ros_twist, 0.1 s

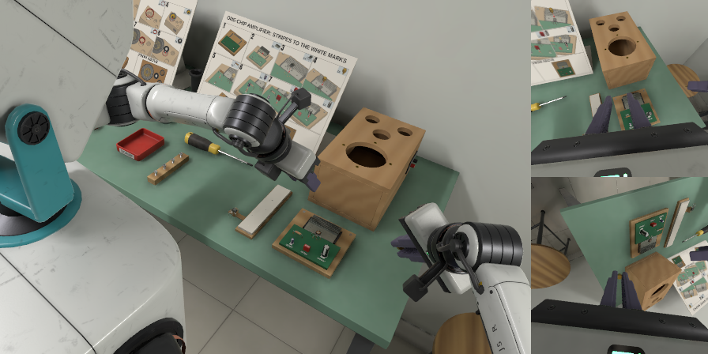R 545 -275 910, 52 39 -76, 16 83 53, 11. L 535 -58 951, 63 -10 -77, -8 -99 6, 36. Base. Camera -27 -328 1469, 64 41 -65, 60 -79 9

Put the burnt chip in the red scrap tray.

right_twist: {linear: {x: 0.000, y: 0.000, z: 0.000}, angular: {x: 0.00, y: 0.00, z: 0.00}}
right_gripper: {position: 0.000}
left_twist: {linear: {x: 0.029, y: -0.136, z: -0.118}, angular: {x: 0.18, y: -0.21, z: 0.53}}
left_gripper: {position: 0.033}
cmd_vel: {linear: {x: 0.000, y: 0.000}, angular: {z: 0.00}}
